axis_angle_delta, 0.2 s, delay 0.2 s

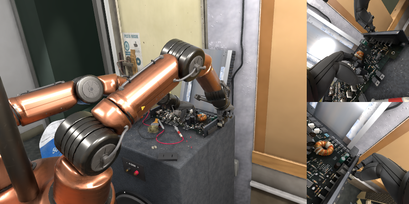R 636 -396 33, 8 15 -99, 89 -45 0, 0, tips 13 34 104, 14 45 105, 5 38 54, -8 36 48. L 637 -256 27, 16 -11 -98, -79 58 -20, 40, tips 13 -13 104, 20 -65 105, 5 -67 105, -8 -36 47. Camera -396 -509 579, 85 34 -39, 33 -94 -10

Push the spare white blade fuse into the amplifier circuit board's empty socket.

right position: -0.4 0.1 -1.8; rotation: 0.37 0.93 -0.04 2.1; thumb: 0.3 2.5 -1.3; index: 0.5 -2.6 -1.4; middle: 0.0 0.0 -0.1; ring: 0.0 0.0 0.0
left position: 0.0 0.0 -0.4; rotation: 0.22 0.78 0.58 0.2; gripper: 2.5; thumb: 0.4 -2.6 -0.7; index: -0.2 1.3 -0.3; middle: 0.0 1.4 -0.4; ring: 0.0 0.0 0.0
